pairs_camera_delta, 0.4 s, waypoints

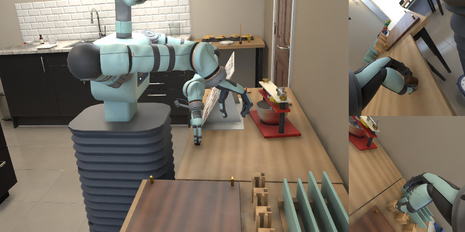R 173 -8 953, 7 93 36, 100 -9 2, 39, tips 12 13 104, 20 65 105, 5 66 105. L 91 92 1337, 7 93 36, -11 -35 93, 25, tips 13 -19 105, 20 -55 106, 6 -57 106. Base. Camera 605, -7 -93 -36

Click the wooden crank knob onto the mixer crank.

R: position x=+0 y=+0 z=+0 rotation rx=-0.1 ry=+0.0 rz=+0.0 grip=-1 thumb thumb_x=+0 thumb_y=+0 thumb_z=+0 index index_x=+0 index_y=+0 index_z=+0 middle middle_x=+0 middle_y=+0 middle_z=+0 | L: position x=+0 y=+1 z=+1 rotation rx=+0.0 ry=+0.0 rz=-0.1 grip=-22 thumb thumb_x=-1 thumb_y=-2 thumb_z=+0 index index_x=+0 index_y=+9 index_z=+0 middle middle_x=+0 middle_y=+8 middle_z=+0 | base forward=+0 left=+0 turn_left=+0.0
